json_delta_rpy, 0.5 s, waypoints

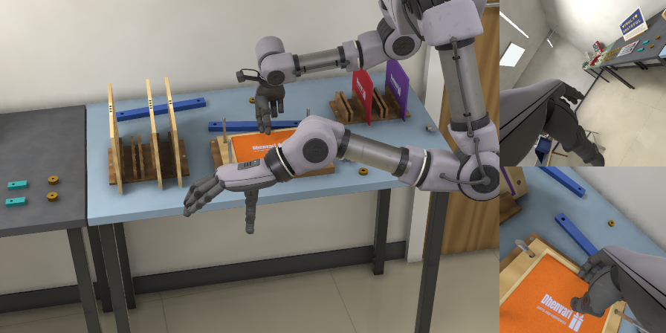R 289 -308 62, -3 47 -88, 7 -88 -47, 38, tips 15 20 124, 23 74 126, 5 74 125, -11 40 66, -27 38 59. L 432 342 310, 41 23 -89, -91 21 -36, 96, tips 15 12 123, 26 -105 124, 5 -106 125, -16 -106 122, -40 -102 103. Base. Camera 445 1501 1264, -5 -81 -59, -100 8 -3

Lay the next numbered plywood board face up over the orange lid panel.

{"right": {"position": {"x": 1.2, "y": -17.3, "z": 9.4}, "rotation": {"roll": 0.1, "pitch": 0.0, "yaw": 0.0}, "thumb": {"thumb_x": 0.1, "thumb_y": -0.8, "thumb_z": 0.2}, "index": {"index_x": 0.2, "index_y": 0.3, "index_z": 0.1}, "ring": {"ring_x": 0.0, "ring_y": 0.0, "ring_z": 0.1}, "little": {"little_x": -0.3, "little_y": 0.1, "little_z": -0.2}}, "left": {"position": {"x": 0.0, "y": 0.0, "z": 0.1}}, "base": {"forward": 0.2, "left": 0.2, "turn_left": 0.0}}
